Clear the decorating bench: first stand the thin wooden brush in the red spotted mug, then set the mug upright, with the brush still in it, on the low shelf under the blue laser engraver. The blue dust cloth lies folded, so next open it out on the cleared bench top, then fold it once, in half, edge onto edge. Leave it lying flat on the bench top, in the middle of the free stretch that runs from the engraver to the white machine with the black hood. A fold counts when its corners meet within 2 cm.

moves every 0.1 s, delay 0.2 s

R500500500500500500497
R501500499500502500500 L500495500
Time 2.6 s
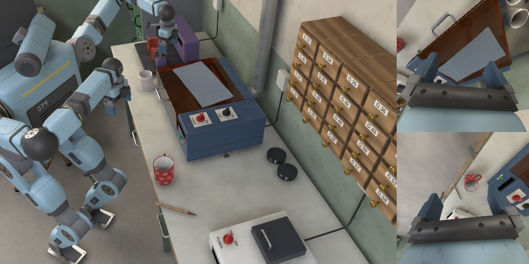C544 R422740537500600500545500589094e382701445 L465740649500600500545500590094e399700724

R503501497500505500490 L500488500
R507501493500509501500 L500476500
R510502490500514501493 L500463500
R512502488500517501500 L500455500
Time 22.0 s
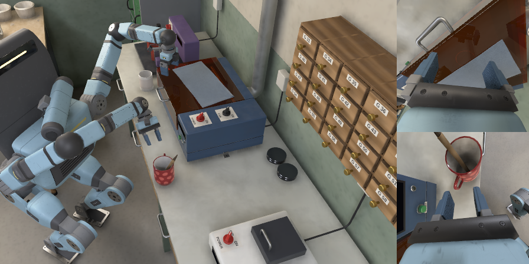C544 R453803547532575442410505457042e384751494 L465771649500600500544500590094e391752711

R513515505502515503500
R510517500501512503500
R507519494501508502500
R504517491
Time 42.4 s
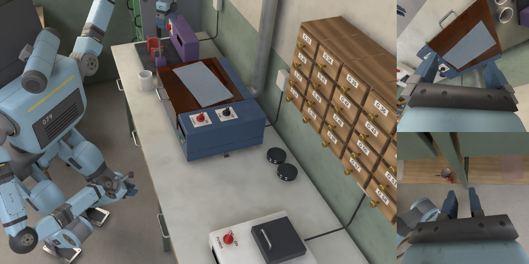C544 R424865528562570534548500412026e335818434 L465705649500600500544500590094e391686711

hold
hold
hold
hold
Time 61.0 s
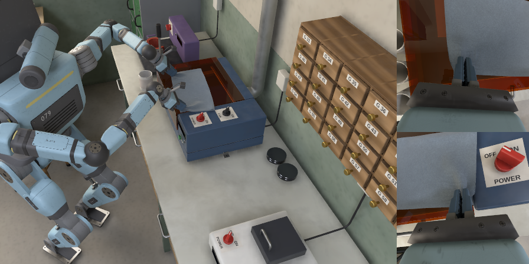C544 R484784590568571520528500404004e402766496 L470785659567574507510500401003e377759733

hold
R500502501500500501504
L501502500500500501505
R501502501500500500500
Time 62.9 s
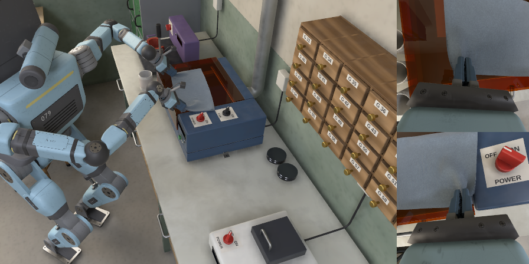C544 R484784590568571520528500404003e402765496 L470785659567574507511500401002e377759733

R507487500 L507487500
R511478500 L511478499
R514471499 L515472499
R516469499 L516469499e520497496
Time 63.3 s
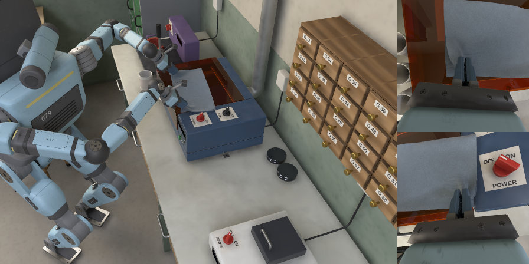C544 R487779590568571520528500404003e403762498 L473779658567574507510500401002e380758733

R514473499 L514472499e518497496
R509481500 L510480499e513497497
R506488499 L506489500
hold
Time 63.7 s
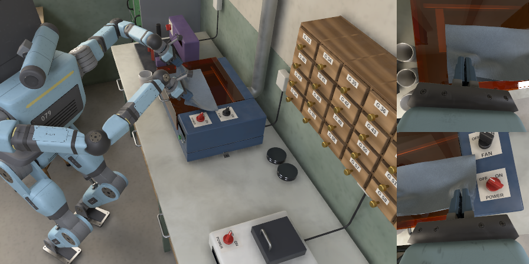C544 R493767590568571520528500404003e404754501 L479767658567574507511500401002e388756731

hold
L500500500
hold
hold
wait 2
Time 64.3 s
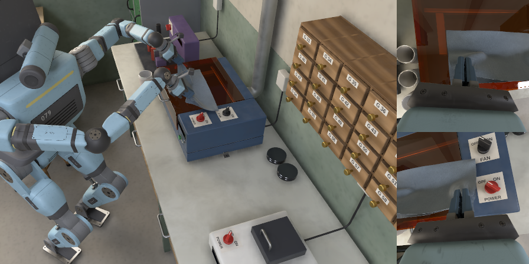C544 R494766590568571520528500404003e404754502 L480766658567574507511500401002e389756731

L500504497
L500510492
L501516486
L502522481
L503524479
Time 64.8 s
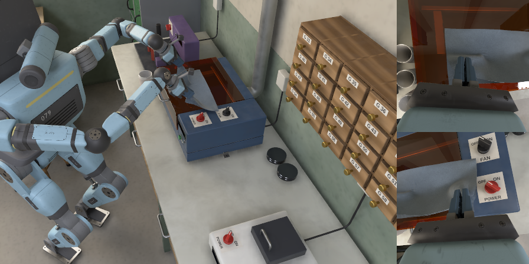C544 R493766590568571520528500404003e404754502 L480770655567574507511500401002e391754731

L502523480
L501518484
L500511490
L500505496
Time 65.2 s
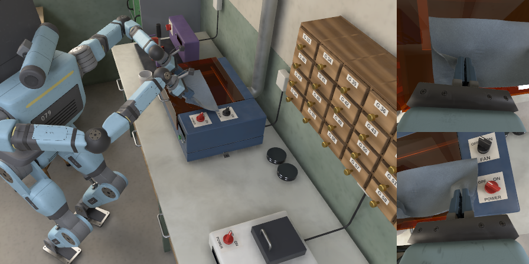C544 R494766590568571520528500404003e404754502 L481780646567574507511500401002e398750729

hold
L500500500
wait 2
L500502500
L501505500
L501506500
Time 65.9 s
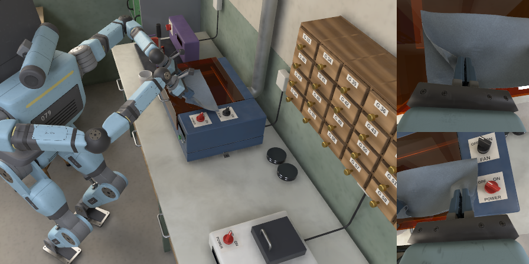C544 R493766590568571520528500404003e404754502 L481781645567574507511500401002e400750728

L500505500
L500505500
L500505500
L500505500
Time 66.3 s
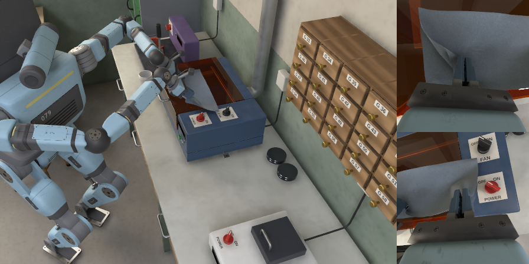C544 R494766590568571520528500404003e404754502 L481784645567574507511500401002e400750728

L500506500
L500500500
hold
hold
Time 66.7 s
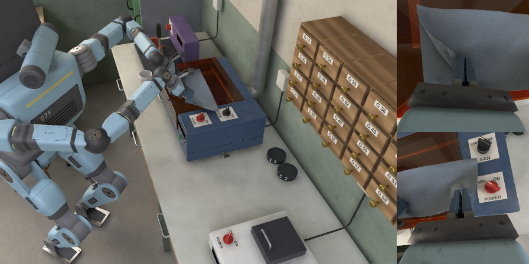C544 R493766590568571520528500404003e404754502 L481784645567574507511500401002e400749728

hold
hold
hold
hold
